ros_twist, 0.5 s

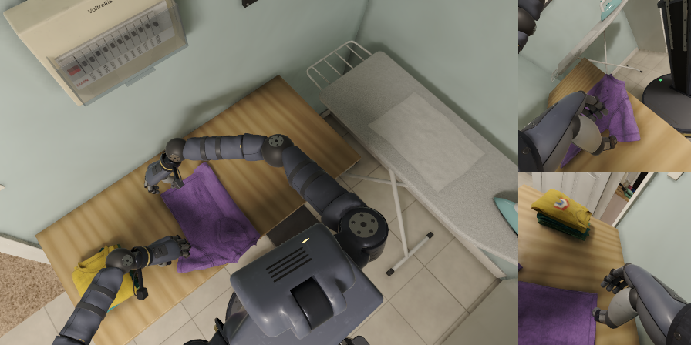R 612 72 112, -9 -2 -100, 40 91 -5, 42, tips 15 18 124, 21 75 125, 4 75 126, -12 76 122, -28 77 109. L 381 171 112, -1 -5 -100, 21 98 -5, 42, tips 15 -18 125, 21 -75 125, 4 -76 125, -13 -76 122, -28 -78 109. Base. Camera 80 71 1266, 30 -24 -92, -62 -79 0

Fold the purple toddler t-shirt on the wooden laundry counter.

right_twist: {linear: {x: 0.000, y: 0.001, z: -0.082}, angular: {x: 0.00, y: 0.00, z: 0.00}}
right_gripper: {position: 0.042}
right_thumb: {thumb_x: 0.000, thumb_y: 0.000, thumb_z: 0.000}
right_index: {index_x: 0.000, index_y: 0.000, index_z: 0.000}
right_middle: {middle_x: 0.000, middle_y: 0.000, middle_z: 0.000}
right_ring: {ring_x: 0.000, ring_y: 0.000, ring_z: 0.000}
right_little: {little_x: 0.000, little_y: 0.000, little_z: 0.000}
left_twist: {linear: {x: 0.000, y: 0.001, z: -0.082}, angular: {x: 0.00, y: 0.00, z: 0.00}}
left_gripper: {position: 0.042}
left_thumb: {thumb_x: 0.000, thumb_y: 0.000, thumb_z: 0.000}
left_index: {index_x: 0.000, index_y: 0.000, index_z: 0.000}
left_middle: {middle_x: 0.000, middle_y: 0.000, middle_z: 0.000}
left_ring: {ring_x: 0.000, ring_y: 0.000, ring_z: 0.000}
left_little: {little_x: 0.000, little_y: 0.000, little_z: 0.000}
cmd_vel: {linear: {x: 0.000, y: 0.000}, angular: {z: 0.000}}
